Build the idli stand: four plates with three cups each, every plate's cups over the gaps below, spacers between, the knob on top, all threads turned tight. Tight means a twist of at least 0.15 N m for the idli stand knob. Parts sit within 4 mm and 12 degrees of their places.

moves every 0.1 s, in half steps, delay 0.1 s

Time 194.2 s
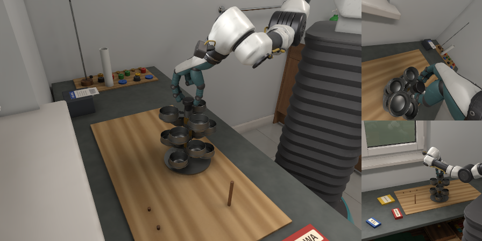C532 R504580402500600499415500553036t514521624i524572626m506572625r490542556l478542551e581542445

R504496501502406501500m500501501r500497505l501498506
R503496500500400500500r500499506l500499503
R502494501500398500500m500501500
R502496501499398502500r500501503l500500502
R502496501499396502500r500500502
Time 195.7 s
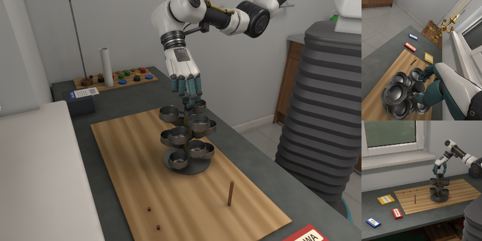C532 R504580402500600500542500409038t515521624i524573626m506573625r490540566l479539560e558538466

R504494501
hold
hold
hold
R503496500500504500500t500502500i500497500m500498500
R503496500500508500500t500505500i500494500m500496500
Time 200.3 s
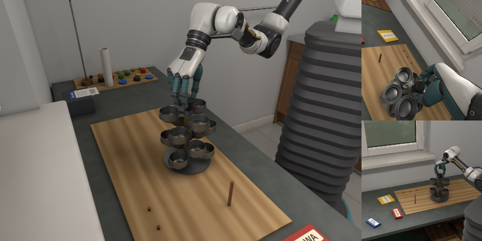C532 R504580402499600501451500413038t515521624i523574626m506573625r490540566l479539559e573558472

R503494500500400497500
R503494500498404499500
R504496501498414499500
R504494501498432499500
R504494501500454500500
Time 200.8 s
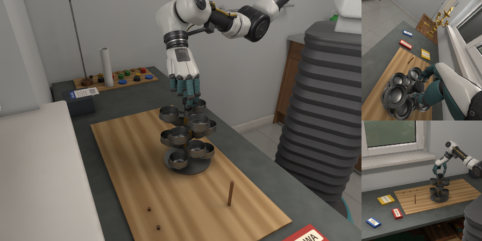C532 R504580402500600500533500406038t515521624i523574626m506573625r490540566l479539559e560542469

R504494501500478500500
hold
hold
hold
hold
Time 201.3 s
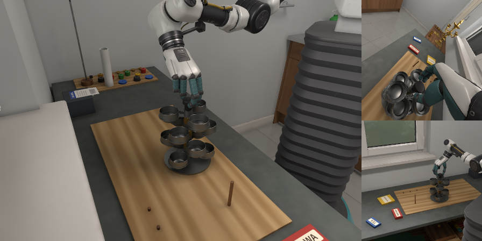C532 R504580402500600500546500411038t515521624i523574626m506573625r490540566l479539559e557534464

Rt500501500i501497499m500499500
R504496501502502501500t500505500i501493499m500496500
R503498502502506501500
R503498502500516500500t500505500i500496500m500496500
R503498502500530500500t501506499i499499500
R503498502500552500500t502517495i499493498m500494497r500500497l500501498
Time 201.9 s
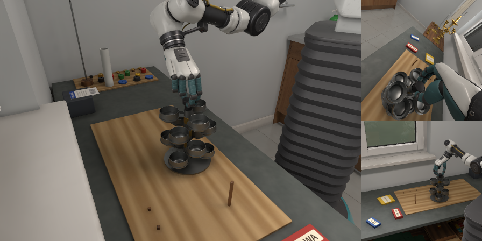C532 R504580402500600500539500408029t514525625i524568625m506569625r490540566l479539559e558537465

R504498501500574500500t503526491i498488496m500490496l501500497
R506496499500590500500t503524492r500500497l501501497
R504496498499598502500t503522493i498486497m500490497r500500497l501501498
R504496498499602502500t504521494i498487497r500500497l501501498
R504496498499604502500t504519494i498488497m500492497r500500497l500500498
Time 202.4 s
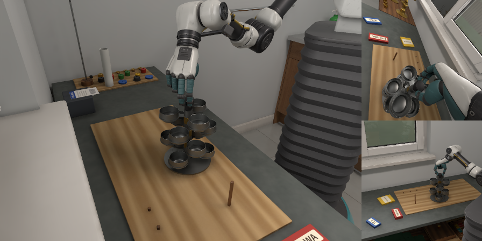C532 R504580403500600500467500406025t514528624i524567625m506567624r490540562l479540555e567554474

R504496498500604500500t504516496i498492498m500494498r500500497l500500498
R501496498500604500500t503512497i499494498m500496499l500500498
R501496498502604501500t503509498i499495499m500498499r500501497l500501498
R503496500502602501500t503508498i499496499m500499500
R501496498502604501500t503507499l500501499
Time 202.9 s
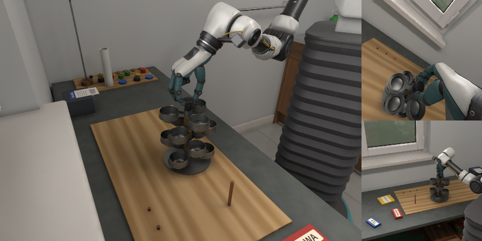C532 R504580402500600499404500471026t514526624i524567625m506567625r490541558l478541552e581559464

R501496498502604501500r500501499l500501499
R501496498502598501500t503509498i499495499
R501496498502588501500t503510498r500502499
R503496500503578500500
R503496500501562498500
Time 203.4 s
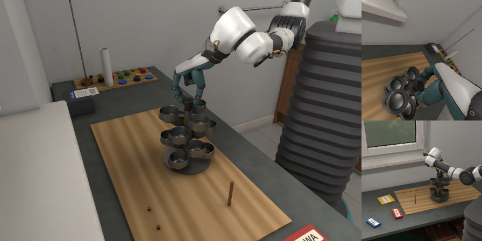C532 R504580402499600500416500555026t514526624i523567625m506567625r490542556l478542551e582545447

R502496501500546500500
R502496501500526500500
hold
Rt505508498i500496499r499500500
hold
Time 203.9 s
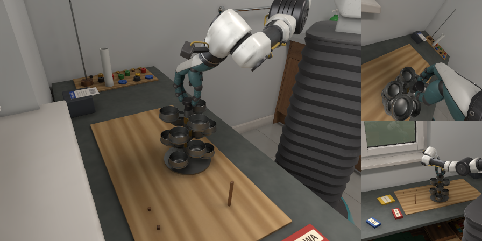C532 R504580402499600500435500576026t513526624i523567625m506567625r490543556l478542551e578532441

Rt504506499i500497499
R502496501501496498500t501502500i500499500m500499500r501500500
R502496501501492498500t500499500i499501500m500501500
R503496500500484500500t500497500i499503500m500504500
R503496500500470500500t500496500i500505500m500505500
R504496501501450498500i500504500
